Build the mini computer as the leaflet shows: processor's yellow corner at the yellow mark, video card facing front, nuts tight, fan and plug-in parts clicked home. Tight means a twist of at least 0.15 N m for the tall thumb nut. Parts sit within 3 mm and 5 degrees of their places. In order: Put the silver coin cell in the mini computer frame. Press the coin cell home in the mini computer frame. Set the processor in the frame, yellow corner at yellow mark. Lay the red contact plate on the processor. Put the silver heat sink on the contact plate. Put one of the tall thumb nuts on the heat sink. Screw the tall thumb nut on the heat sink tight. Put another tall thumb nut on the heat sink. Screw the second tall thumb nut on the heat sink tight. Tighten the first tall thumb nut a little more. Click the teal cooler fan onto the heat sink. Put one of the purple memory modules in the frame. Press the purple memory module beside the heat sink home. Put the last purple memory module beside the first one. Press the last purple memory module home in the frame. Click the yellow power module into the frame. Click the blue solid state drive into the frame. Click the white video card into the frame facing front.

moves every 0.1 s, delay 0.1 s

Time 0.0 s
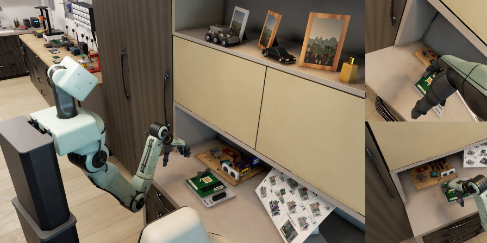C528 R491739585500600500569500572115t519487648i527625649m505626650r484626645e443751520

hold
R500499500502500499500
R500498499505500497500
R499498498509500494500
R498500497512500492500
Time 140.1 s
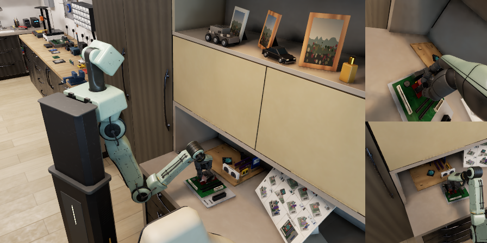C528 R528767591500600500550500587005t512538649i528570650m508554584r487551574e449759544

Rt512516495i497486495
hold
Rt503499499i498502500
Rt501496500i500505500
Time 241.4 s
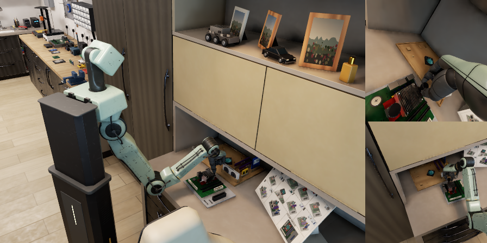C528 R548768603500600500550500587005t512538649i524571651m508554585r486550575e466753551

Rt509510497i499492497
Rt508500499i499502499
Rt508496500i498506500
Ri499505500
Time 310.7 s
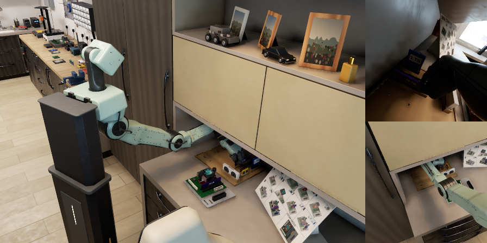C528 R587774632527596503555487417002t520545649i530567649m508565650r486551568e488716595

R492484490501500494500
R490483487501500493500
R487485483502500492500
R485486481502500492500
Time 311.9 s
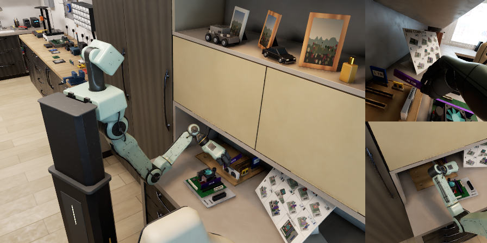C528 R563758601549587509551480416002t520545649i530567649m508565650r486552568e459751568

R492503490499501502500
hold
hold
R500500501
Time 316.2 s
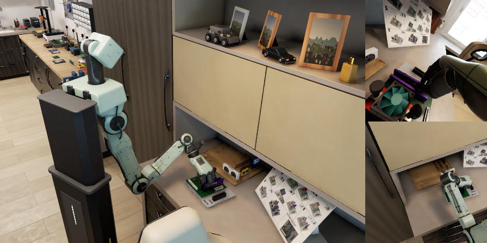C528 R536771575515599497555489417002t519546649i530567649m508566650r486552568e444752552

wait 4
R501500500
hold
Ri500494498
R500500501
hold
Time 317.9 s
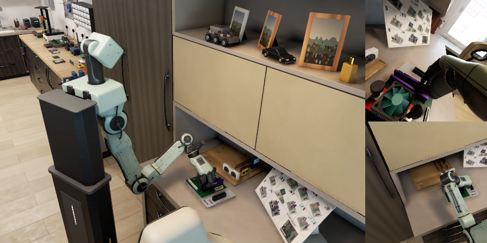C528 R536771575515599497555489417006t519544649i530569650m508568650r486552568e444752552

R500498500
R500489500500499500500t500498500i500499500
R500481500500497500500r500500501
R502482500500491499500m500501500r500498505
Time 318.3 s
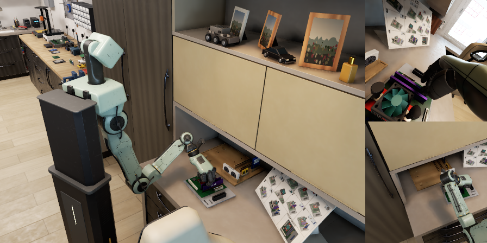C528 R536768575515599497556489418008t519542649i530570649m508568650r486552568e445752553

R504487501500486498500t501500500r500499506
R503492501501483497500r500499506
R503494501501482497500m500501500r500499506
R503495501500482497500t500501500r500498505
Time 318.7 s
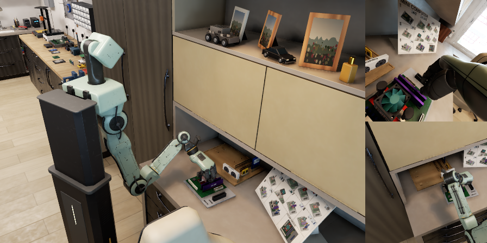C528 R538763576518598502572488432008t519542649i530569650m508569650r486551575e442753550

R504495501500482496500r500498504
R504497501500482496500
R503498501500482497500
R503498501500482497500
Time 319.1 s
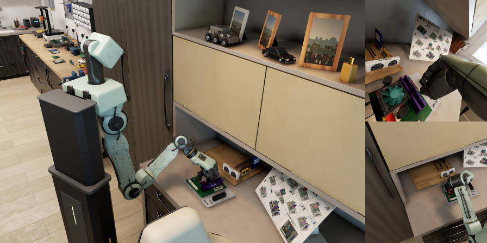C528 R540761576522597507587484454008t519543649i530569650m508570650r486548579e436754545

R503498501500482496500
R503498501499482496500
R503499501499482497500
R503499501499483497500
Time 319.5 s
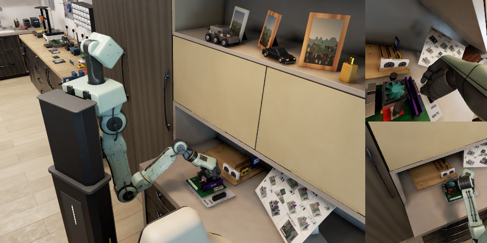C528 R541760577523597512596479480008t519543649i530569650m508570650r486548579e431755541

R503500501499483496500
R503501501499482496500
R503501501499482497500
R503501501499482497500
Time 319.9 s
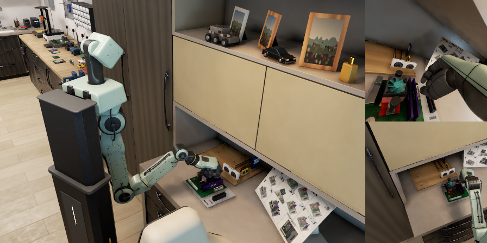C528 R543760578524596517596474510008t519543649i530569650m508570650r486548580e428755539

R503501501499482497500
R502502500499483497500
R502503500499483496500
R502503500500486496500
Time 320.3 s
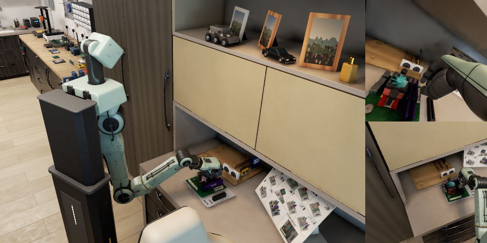C528 R544761578524595521590470533008t519543649i530569650m508570650r486548580e429755539

R501503500500490498500
R500502500500494499500
hold
hold
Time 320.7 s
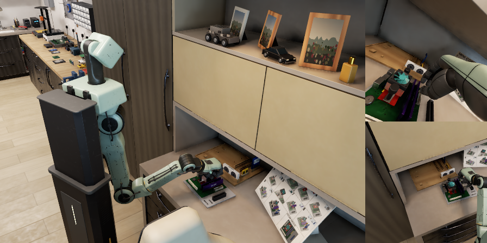C528 R544762579524594524583467545008t519543649i530569650m508570650r486548580e430755538

Ri501501501
Rt517507499i502516503m501507502r500500502
Rt545525489i505552499m501531506r500499519
Rt556544472i504576484m500579497r496530556
Rt540557455i502580464m498594478r492592555
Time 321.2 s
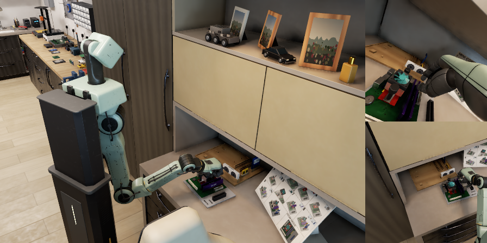C528 R544762579524594524583467545022t553557644i534605652m509592656r487546593e430755538

Rt505559449i499549469m497570470r492616518
Rt491538467i499522481m497531478r495592478
Rt492516486i499503497m499510490r500530484
Rt501497503i495487513m499497503r500505495
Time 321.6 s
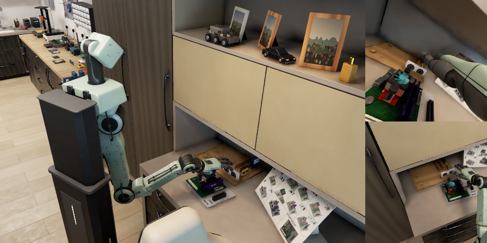C528 R544762579524594524583467544033t574621590i535669618m506677628r478667624e430755538

Rt497482513i489452531m499448523r501471517
Rt485467516i490414531m500393505r504421514
Rt470454508i495409515m502389458r508391474
Rt463451494i499440500m503434445r507418443
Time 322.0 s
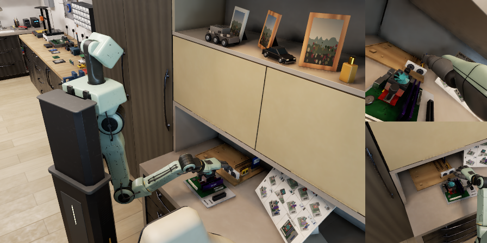C528 R544762579524594524583467544000t568605604i524621650m505618650r479630642e430755538

Rt473466491i500476496r504466448
Rt484481493i500496499m501497490
Rt489493497i500499500m500499493r500499492
R500502500i500496499m500500494r500501495
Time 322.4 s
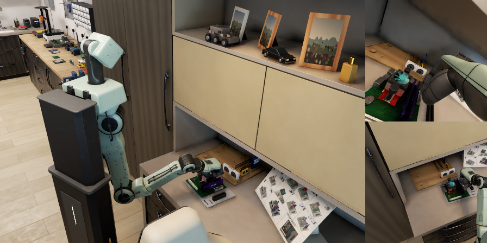C528 R544762579524594524583467544000t533554601i523562650m508552595r486548585e430755538

R500508500t498499498
R500514500
R500515500t499500498
R500513500
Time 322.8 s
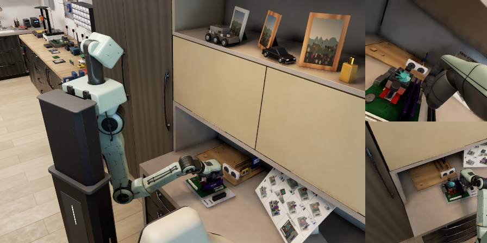C528 R544766579524594524583467545000t528553597i523558649m508552589r486549580e428755538

R500508500
hold
hold
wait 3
R499505500499500500500
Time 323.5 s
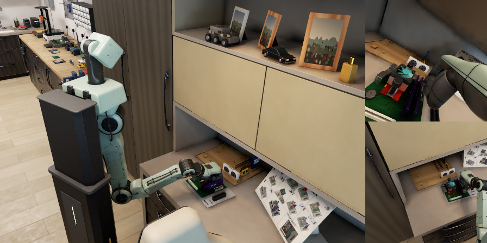C528 R544769579524594524583467545000t527553597i523558649m508552589r486549580e428755538

R499509499
R499509499499500500500
R500508500
R500507500
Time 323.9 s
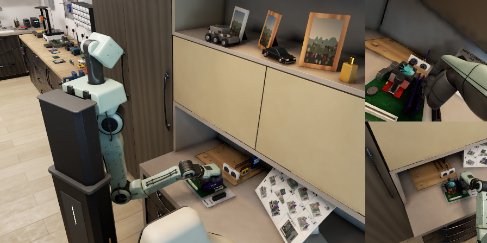C528 R544772578524594523583468545000t527553597i523558649m508552589r486549580e426755538

R500505500
R500506500
Ri500499500
hold
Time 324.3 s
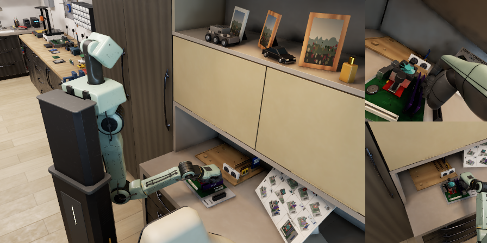C528 R544772578525594523583467545000t527553597i523558649m508552589r486549580e426755538

hold
R500509500
R500512500
R499515500i500499500
R500518500
R500520500
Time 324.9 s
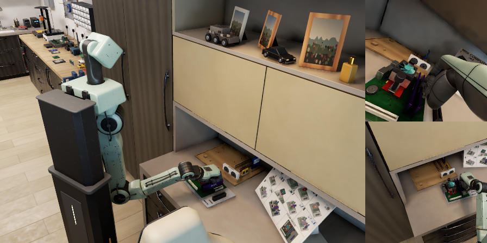C528 R544773578526594524583466545000t527553597i523558649m508552589r486549580e425755538

R500523501
hold
R500521500i500501500
R500515500
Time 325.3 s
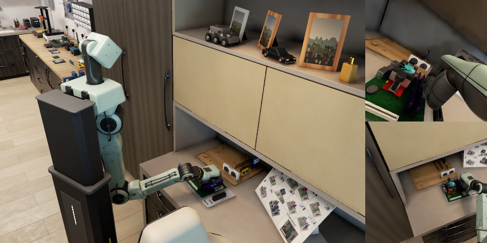C528 R544773578527593524582465544000t527552597i523557649m508552589r486549580e425755538

R500507501i500502501
R501499501i500501500
R500493501499500502500
R500492500
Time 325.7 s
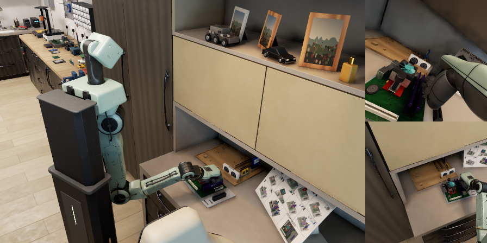C528 R544773578525594523583467545000t527552597i523557649m508552589r486549580e426755538

hold
R500499500
hold
R500499500
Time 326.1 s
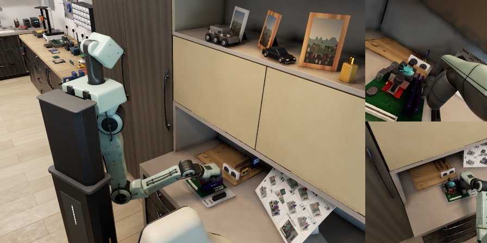C528 R544771578524594523583468545000t527552597i524556648m508552589r486549580e427755538

R500492500
R500484500
R500480500
R500481500
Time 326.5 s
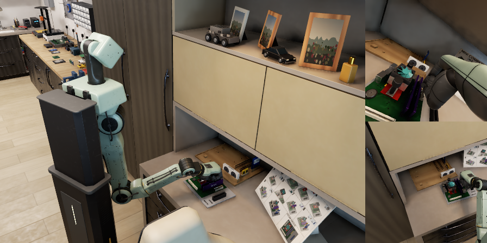C528 R544766578524594523583468545000t527552597i524556648m508552589r486549580e429755538

R500488500
hold
hold
hold
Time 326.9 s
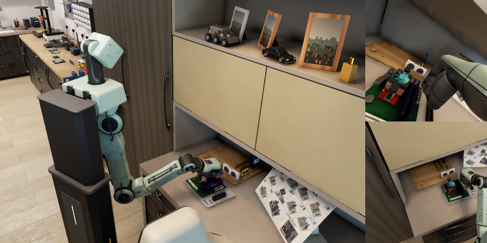C528 R544762578524594523583468545000t527552597i524556648m508552589r486549580e430755538

Rt500501502i499506502m500500501
Rt499499520i499520505m499501514
Rt496480544i500544505m498516539
Rt493446548i503556500m499551555
Rt494442529i506547496m501567542
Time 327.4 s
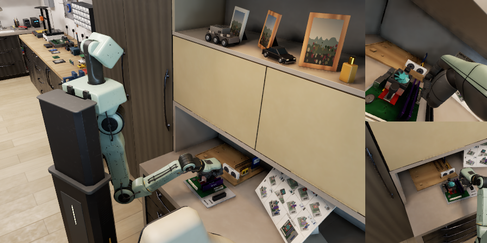C528 R544762578524594523583468545011t524543631i523587654m506560620r486549580e430755538

Rt497456506i507528495m502552518
Rt499481497i505511497m502528502
hold
hold
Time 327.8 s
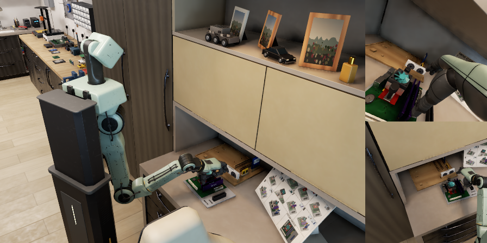C528 R544762578524594523583468545115t520488648i530623650m508625650r486549580e430755538

R504494503501504500500t500504501i500497500m500495500
R508487506502508499500t500508501i500494500m500491500
R511486508502510499500t500510501i500492500m500489500
R513489510503511499500t500510500i501493499m500489500
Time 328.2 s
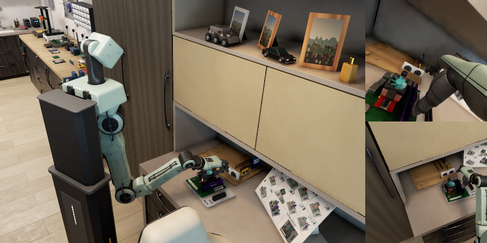C528 R547758580527594522587467536101t520496649i530615651m508617650r486549580e432755539

R515492511503512499500t500510500i501493499m500489500
R516494511503512499500t500510500i500492500m500489500
R516496512503512499500t500510500i500491500m500489500
R517497512503512499500t500510500i500490500m500489500
